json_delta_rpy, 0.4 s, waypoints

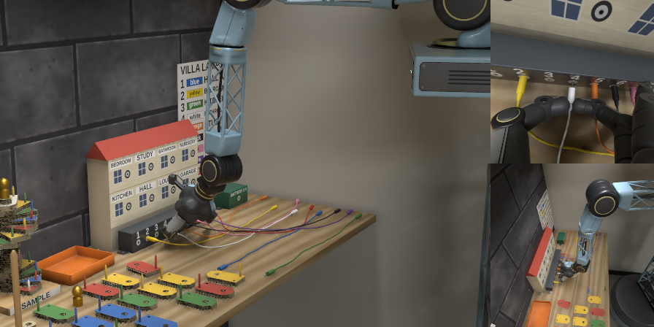R 779 -182 28, 55 -36 -76, -37 -91 17, 3, tips 0 -16 159, 30 110 169, 0 10 160, -30 122 159. Base. Camera 234 1792 709, 17 -96 -23, -98 -17 0

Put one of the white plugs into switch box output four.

{"arm": {"position": {"x": 7.3, "y": -5.7, "z": 0.9}, "rotation": {"roll": 0.0, "pitch": -0.1, "yaw": 0.0}, "grip": 0.00, "thumb": {"thumb_x": 0.0, "thumb_y": 17.8, "thumb_z": -11.8}, "index": {"index_x": 0.0, "index_y": 5.9, "index_z": -4.8}, "middle": {"middle_x": 0.0, "middle_y": -26.9, "middle_z": -20.1}, "ring": {"ring_x": 0.0, "ring_y": 3.2, "ring_z": -3.2}}, "base": {"forward": 0.2, "left": 0.0, "turn_left": 0.0}}
